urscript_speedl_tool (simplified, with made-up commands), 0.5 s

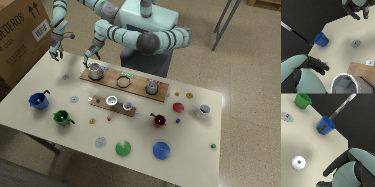R -456 735 722, 0 100 0, -51 0 -86, 6, tips 13 26 104, 13 52 105, 6 37 63. L -243 704 673, 0 100 0, 72 -1 69, 75, tips 13 4 105, 18 -83 106, 3 -83 105. Base. Camera 821, 4 83 55, 100 -4 0

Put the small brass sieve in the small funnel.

right: speedl(in_tool([-0.001, 0.000, 0.001, 0.00, 0.00, 0.00]), a=5)
right: rq_move(236)
right: set_thumb([0.000, 0.000, 0.000])
right: set_index([0.000, 0.000, 0.000])
right: set_middle([0.000, 0.000, 0.000])
left: speedl(in_tool([0.001, 0.000, 0.000, 0.00, 0.00, 0.00]), a=5)
left: rq_move(17)
left: set_thumb([0.000, 0.000, 0.000])
left: set_index([0.000, 0.000, 0.000])
left: set_middle([0.000, 0.000, 0.000])
set_base([-0.005, 0.032, 0.184])
